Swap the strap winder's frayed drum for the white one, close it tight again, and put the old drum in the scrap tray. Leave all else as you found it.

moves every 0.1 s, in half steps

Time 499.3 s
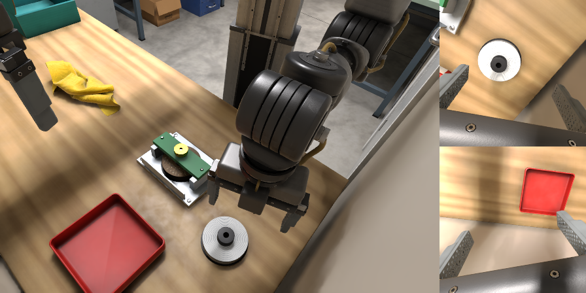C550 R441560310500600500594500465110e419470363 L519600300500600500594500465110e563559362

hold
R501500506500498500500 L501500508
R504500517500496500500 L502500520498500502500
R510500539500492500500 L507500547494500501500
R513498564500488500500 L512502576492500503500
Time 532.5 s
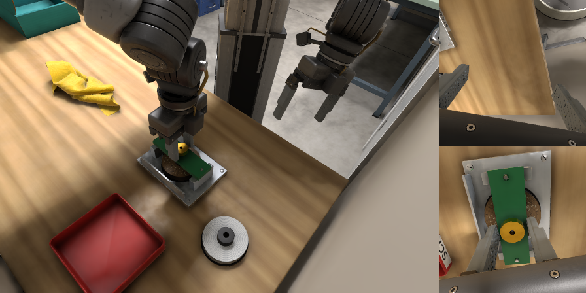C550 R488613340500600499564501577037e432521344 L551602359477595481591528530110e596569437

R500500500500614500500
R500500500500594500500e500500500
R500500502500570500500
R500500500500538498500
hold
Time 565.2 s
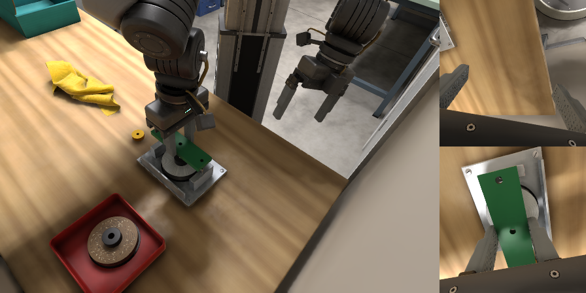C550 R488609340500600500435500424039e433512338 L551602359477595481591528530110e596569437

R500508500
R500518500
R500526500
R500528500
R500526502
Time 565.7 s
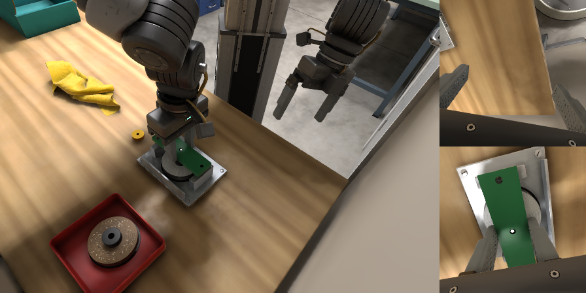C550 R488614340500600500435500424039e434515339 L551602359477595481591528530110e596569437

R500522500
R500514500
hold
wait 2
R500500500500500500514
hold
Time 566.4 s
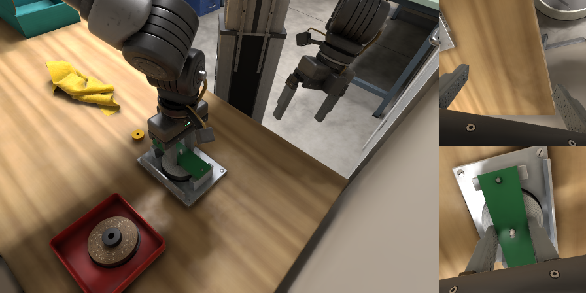C550 R488617340500600500435500424039e434517340 L551602359477595481591528530110e596569437

hold
hold
hold
hold
R500494502
R500482502
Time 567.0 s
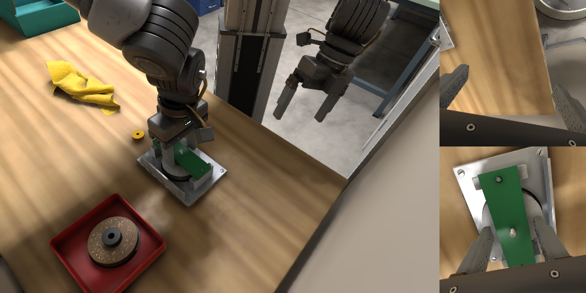C550 R488616340500600500435500424053e434516340 L551602359477595481591528530110e596569437

R496464504500498500500
R489446507500492500500
R472446519500484500493
R448464539500472500500
R428486555500464500500
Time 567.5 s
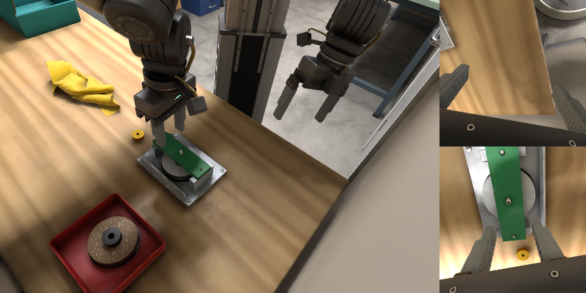C550 R480606345500600500447500415046e427510340 L551602359477595481591528530110e596569437

R419496560500462500500
R421508560502462500500
R425520558502462500500e430498555
R436536550500462500500e442506554
R452552535500466500500
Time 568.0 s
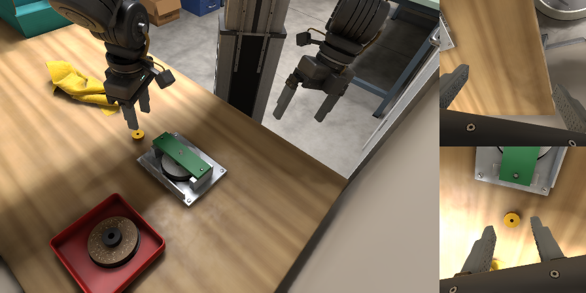C550 R462610358500600500477500403046e409509353 L551602359477595481591528530110e596569437

R470554521500472500500
R487542511500482500500
R496524502500490500500
hold
hold
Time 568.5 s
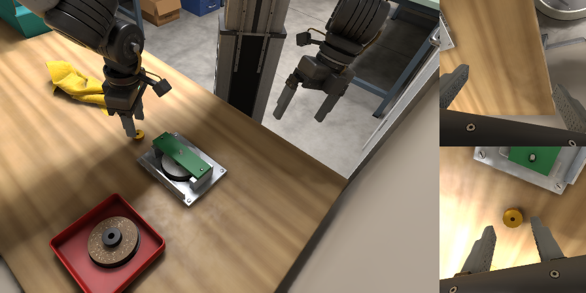C550 R459618360500600500489500401046e407513357 L551602359477595481591528530110e596569437

hold
hold
R500510500
R502520500
R502534502
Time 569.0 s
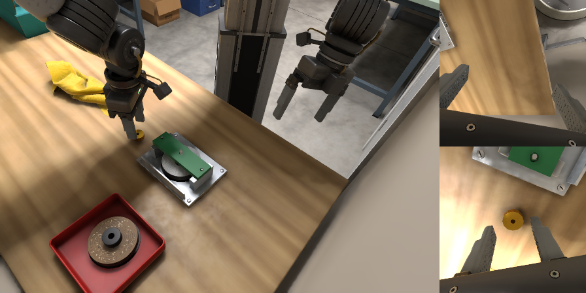C550 R459621360500600500488500401046e407514358 L551602359477595481591528530110e596569437

R502540500
R500536500
R500524500
R500512500
hold
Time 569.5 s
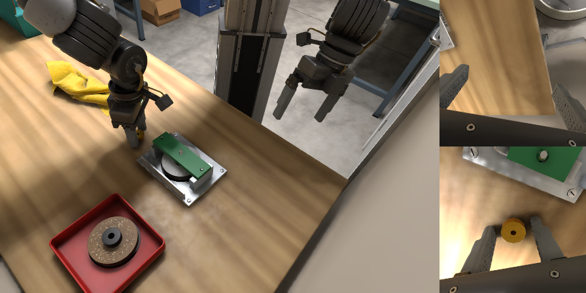C550 R459627360500600500488500401046e409519359 L551602359477595481591528530110e596569437

hold
R500500500500500500460
R500500500500500500460
R500500500500500500460
R500500500500500500471
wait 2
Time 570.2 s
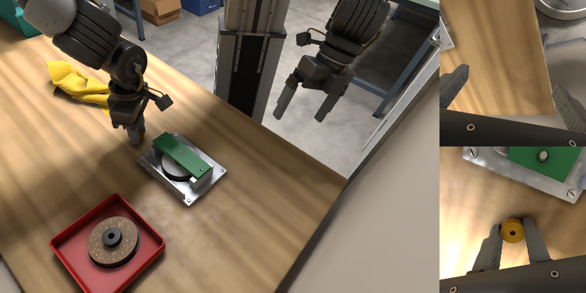C550 R459627360500600500488500401028e409519359 L551602359477595481591528530110e596569437

R500486500
R500472500498498500500
R502448498498488500500
R507432495500474500500
R524424482502456500500
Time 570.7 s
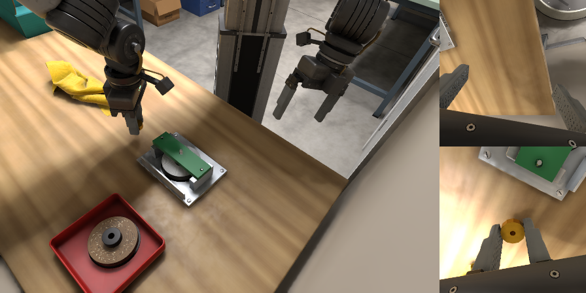C550 R460616360500600500500500400028e407513357 L551602359477595481591528530110e596569437

R541430470502444502500
R559450456500438502500e560472432
R568470449500436500500e572478431
R572488445500438500500
R574496446500438500500
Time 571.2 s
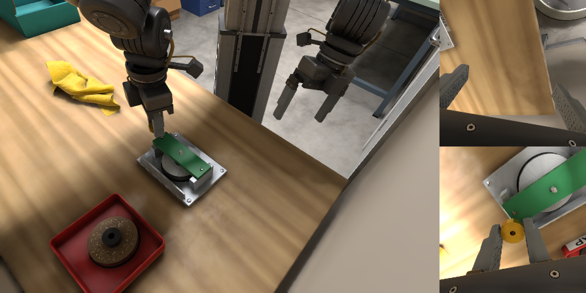C550 R476607348500600500552500415028e421507343 L551602359477595481591528530110e596570437

R570500449500442500500
R561502456500450500500
R546504467500462500500
R528506479500476500500
R511504491
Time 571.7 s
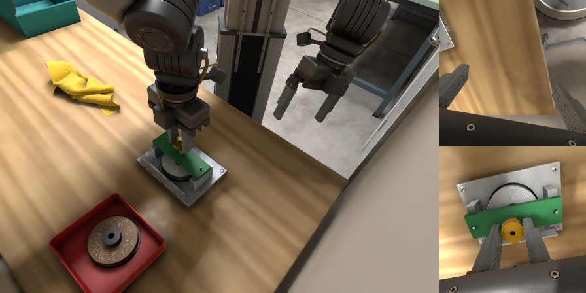C550 R488608340500600500578500437028e435506335 L551602359477595481591528530110e596570437

R502502498
hold
hold
R500498500500498500500
hold
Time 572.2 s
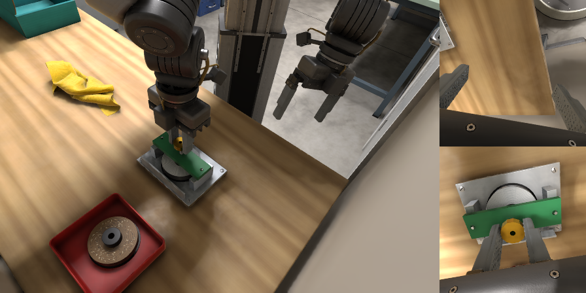C550 R488608340500600500578500438028e436507335 L551602359477595481591528530110e596570437

hold
R500500500
R500504500
R500508500
R500512500
R500516500
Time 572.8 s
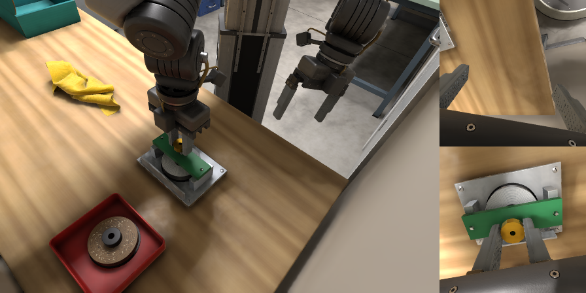C550 R488610339500600500578500438028e436507335 L551602359477595481591528530110e596570437

R502518502
R500516502
R500512500
hold
hold
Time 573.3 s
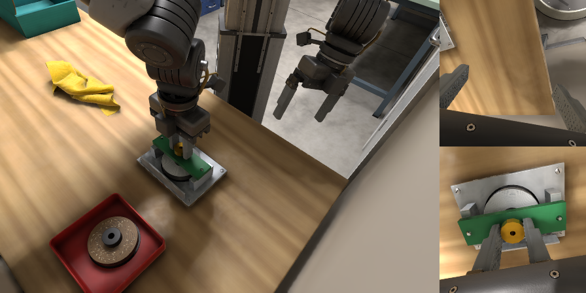C550 R488613340500600500578500438028e437509336 L551602359477595481591528530110e596570437

hold
R500504500500524500500
R500504500500550500500
R500504500500582500500
R500504500500602500500
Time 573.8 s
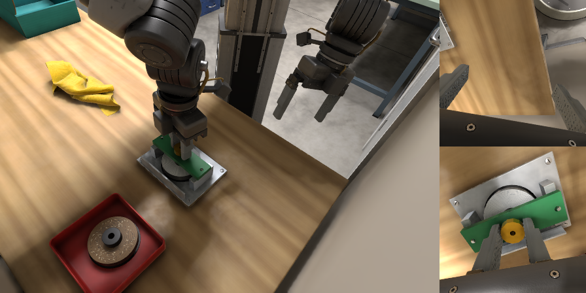C550 R488613340500600500556500417028e436511337 L551602359477595481591528530110e596570437

R500504500500616500500
R500504500500620500500
R500504500500620500500
R500504500500620500500
R500504500500620500500e495518513
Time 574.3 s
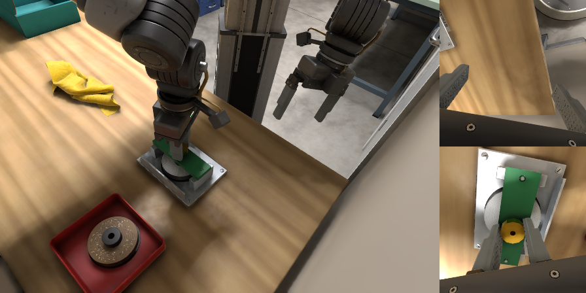C550 R488613340500600500460500408028e433517340 L551602359477595481591528530110e596570437

R500504502500620500500
R500504502500618500500
R500504502500620500500
R500504502500618500500
R500504502500618500500e499514510
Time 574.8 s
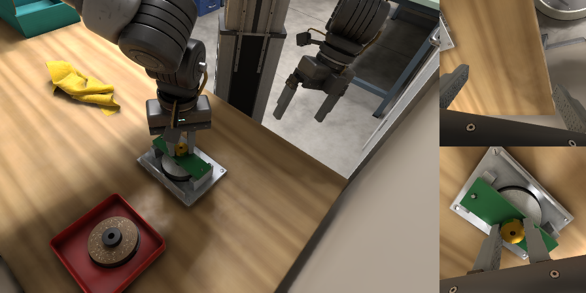C550 R488613340500600500401500486028e431521344 L551602359477595481591528530110e596569437

R500504502500618500500e502502500
R500504502500618500500
R500504502500618500500e502502500
R500504502500620500500e502500498
R500504502500620500500
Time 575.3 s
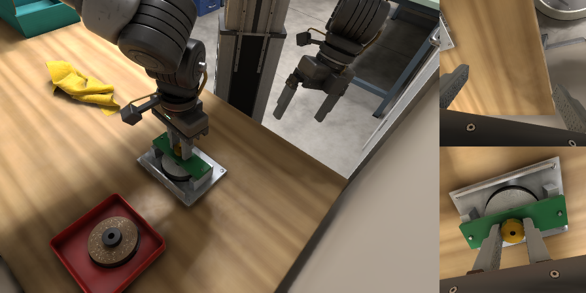C550 R488613340500600500437500577028e431521344 L551602359477595481591528530110e596569437

R500504502500618500500e502500500
R500504502500620500500
R500504500500620500500e502504502
R500504500500618500500e500500498
R500504500500618500500
